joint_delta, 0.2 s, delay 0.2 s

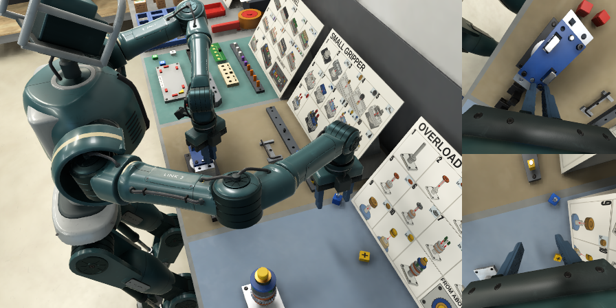R joints 98 40 -106 71 -81 82 -60, 568 -282 108, 0 -1 -100, 100 0 0, 63. L joints 101 12 -106 116 -87 73 -139, 310 -11 88, 0 0 -100, 88 48 0, 13. Torso joints 405. Base. Camera 201 -889 938, 14 71 -69, 96 -26 -7

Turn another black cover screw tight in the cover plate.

R500500500501500499501500 L504504495503499495739487 B500500500
